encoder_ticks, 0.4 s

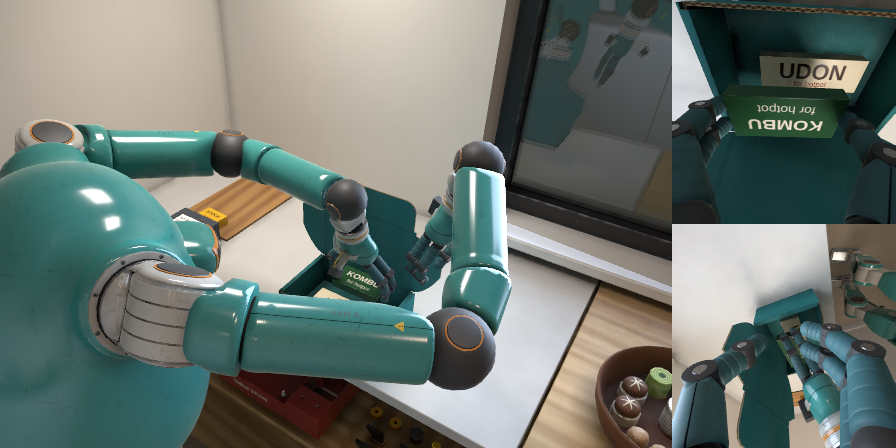R joints 71 60 -39 92 94 -100 -134, 496 -225 230, -3 26 -97, -100 1 4, 32, tips 0 -25 146, 12 24 147, -12 24 147. L joints 87 14 -68 83 60 -97 9, 467 -79 118, 26 9 -96, -29 96 1, 104, tips 0 63 146, 12 -59 147, -12 -59 147. Torso joints 475. Base. Camera -120 -719 847, 52 64 -56, 78 -63 1
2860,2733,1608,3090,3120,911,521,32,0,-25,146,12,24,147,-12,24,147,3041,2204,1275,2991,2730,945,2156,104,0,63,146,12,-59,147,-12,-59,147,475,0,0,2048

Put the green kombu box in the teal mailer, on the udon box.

2862,2735,1610,3092,3122,909,523,33,0,-26,145,12,23,146,-12,24,147,3048,2208,1257,2993,2733,957,2164,90,0,54,147,12,-53,148,-12,-50,148,474,0,0,2048
